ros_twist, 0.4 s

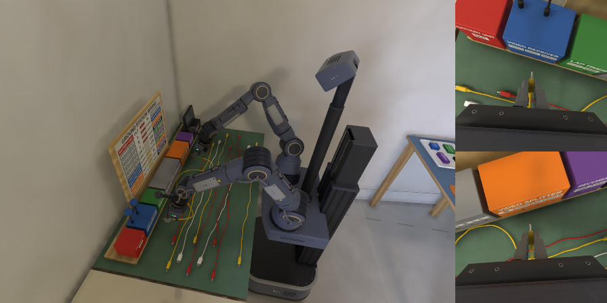R 582 -139 78, 41 -9 -91, -20 -98 0, 10. L 582 294 78, 41 8 -91, 20 -98 0, 10. Base. Camera 252 860 988, 11 -76 -65, -98 -18 4

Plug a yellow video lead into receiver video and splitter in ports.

right_twist: {linear: {x: 0.041, y: 0.080, z: -0.045}, angular: {x: -0.01, y: 0.00, z: 0.45}}
right_gripper: {position: 0.000}
left_twist: {linear: {x: 0.042, y: -0.041, z: -0.044}, angular: {x: -0.01, y: 0.00, z: -0.45}}
left_gripper: {position: 0.000}
cmd_vel: {linear: {x: 0.000, y: 0.000}, angular: {z: 0.000}}
